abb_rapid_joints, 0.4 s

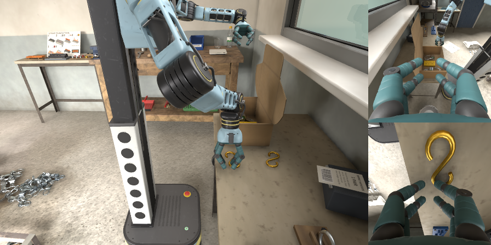R joints 29 50 -80 104 34 -79 68, 307 -260 825, -2 -26 -97, 100 -6 0, 16, tips 19 -16 131, 19 16 131, -19 16 131, -19 -16 131. L joints 40 72 -45 81 142 -87 -5, 449 299 1154, -5 -90 -42, -100 5 0, 25, tips 18 21 132, 19 -21 131, -19 -20 131, -19 21 131. Torso joints 868. Base. Camera 186 -855 1327, -4 87 -49, 100 3 -4
T_ROB_R: MoveAbsJ [28.6,50.5,-79.9,104.3,34.5,-78.7,67.6], vmax, fine, tool0;
T_ROB_R: g_MoveTo 15.7;
T_ROB_R: Set_thumb [18.5,-15.7,131.0];
T_ROB_R: Set_index [18.6,16.2,131.4];
T_ROB_R: Set_middle [-18.6,16.0,131.2];
T_ROB_R: Set_ring [-18.6,-15.9,131.2];
T_ROB_L: MoveAbsJ [39.7,71.5,-45.1,80.6,141.7,-86.5,-5.3], vmax, fine, tool0;
T_ROB_L: g_MoveTo 25.2;
T_ROB_L: Set_thumb [18.5,20.7,131.5];
T_ROB_L: Set_index [18.6,-20.7,131.0];
T_ROB_L: Set_middle [-18.6,-20.4,131.3];
T_ROB_L: Set_ring [-18.6,20.8,131.2];
Set_torso [868.4];
Set_base [0.0,0.0,0.0];

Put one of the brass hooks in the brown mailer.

T_ROB_R: MoveAbsJ [22.2,59.9,-81.9,113.1,29.1,-74.4,72.3], vmax, fine, tool0;
T_ROB_R: g_MoveTo 16.0;
T_ROB_R: Set_thumb [18.5,-15.9,131.1];
T_ROB_R: Set_index [18.6,16.3,131.5];
T_ROB_R: Set_middle [-18.6,16.0,131.5];
T_ROB_R: Set_ring [-18.6,-15.6,131.4];
T_ROB_L: MoveAbsJ [39.8,71.4,-45.1,80.4,141.6,-86.6,-5.3], vmax, fine, tool0;
T_ROB_L: g_MoveTo 25.1;
T_ROB_L: Set_thumb [18.4,20.6,131.5];
T_ROB_L: Set_index [18.6,-20.7,131.7];
T_ROB_L: Set_middle [-18.6,-20.8,131.3];
T_ROB_L: Set_ring [-18.6,21.1,131.3];
Set_base [-0.2,0.2,0.0];
